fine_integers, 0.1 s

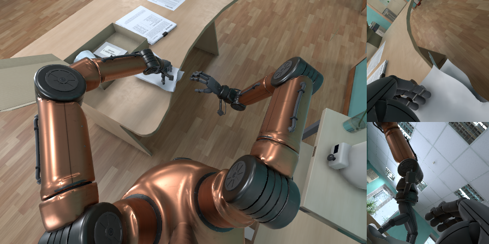R 500 -194 790, 56 76 -34, 20 27 94, 66, tips 12 0 105, 17 78 105, 3 79 105, -10 80 102. L 605 -87 762, 2 -1 -100, -82 57 -2, 68, tips 13 2 104, 17 -79 105, 3 -79 105, -11 -79 102. Camera 40 -16 1401, 43 -12 -90, -26 -97 0
49954,-19378,79019,7226,22005,15421,6583,1247,6,10493,1734,7822,10508,333,7876,10520,-1035,7967,10171,60475,-8652,76230,-14487,27745,-291,6804,1305,187,10431,1737,-7872,10531,333,-7882,10503,-1062,-7912,10198

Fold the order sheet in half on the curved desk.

50729,-19625,79081,7444,22684,14663,6628,1259,-26,10497,1729,7828,10504,333,7889,10493,-1040,7947,10173,60176,-9087,75886,-14489,27746,-287,5207,1309,-385,10517,1740,-7854,10533,333,-7782,10603,-1022,-7948,10192
